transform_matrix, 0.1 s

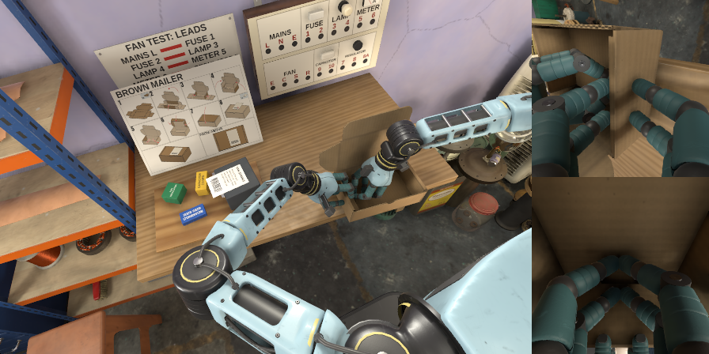R 432 -37 808, 5 35 -94, -99 14 0, 0, tips 18 -8 131, 19 5 131, -19 6 131, -19 -7 131. L 439 22 841, -10 -69 -72, 10 71 -69, 18, tips 19 18 130, 19 -16 130, -19 -16 130, -19 17 130. Base. Camera 110 311 1559, 56 -13 -82, -40 -91 -12
right matrix: -0.129 -0.991 0.047 0.432 -0.928 0.137 0.346 -0.037 -0.349 0.001 -0.937 0.808; gripper: 0.000; thumb: 0.018 -0.008 0.131; index: 0.019 0.005 0.131; middle: -0.019 0.006 0.131; ring: -0.019 -0.007 0.131
left matrix: -0.990 0.100 -0.099 0.439 0.140 0.714 -0.686 0.022 0.002 -0.693 -0.721 0.841; gripper: 0.018; thumb: 0.019 0.018 0.130; index: 0.019 -0.016 0.130; middle: -0.019 -0.016 0.130; ring: -0.019 0.017 0.130
base: 0.000 0.000 0.000

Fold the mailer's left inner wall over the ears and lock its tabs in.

right matrix: -0.131 -0.990 0.042 0.432 -0.937 0.138 0.320 -0.032 -0.323 0.002 -0.946 0.806; thumb: 0.018 -0.005 0.130; index: 0.019 0.000 0.129; middle: -0.019 0.002 0.129; ring: -0.019 -0.002 0.129
left matrix: -0.990 0.079 -0.116 0.440 0.140 0.555 -0.820 0.026 0.000 -0.828 -0.561 0.842; thumb: 0.019 0.018 0.129; index: 0.019 -0.018 0.130; middle: -0.019 -0.017 0.130; ring: -0.019 0.018 0.130
